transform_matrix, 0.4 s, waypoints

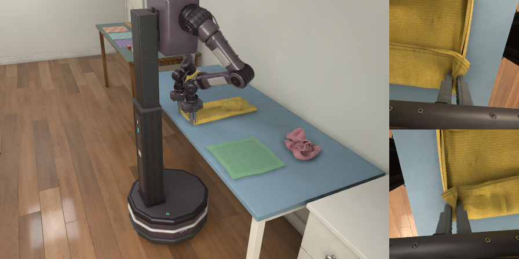R 124 -81 799, 7 0 -100, 100 2 7, 7. L 122 79 800, 7 0 -100, -100 -2 -7, 7. Base. Camera -577 -1552 1686, 38 78 -50, 91 -42 2
right matrix: -0.019 0.997 0.069 0.124 1.000 0.019 0.002 -0.081 0.001 0.069 -0.998 0.799; gripper: 0.007
left matrix: 0.020 -0.997 0.070 0.122 -1.000 -0.020 -0.001 0.079 0.002 -0.070 -0.998 0.800; gripper: 0.007
base: 0.000 0.000 0.000

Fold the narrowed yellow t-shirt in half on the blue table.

right matrix: -0.019 0.998 0.056 0.128 1.000 0.019 -0.001 -0.080 -0.003 0.056 -0.998 0.818
left matrix: 0.019 -0.998 0.056 0.126 -1.000 -0.019 0.004 0.080 -0.002 -0.056 -0.998 0.818; gripper: 0.008
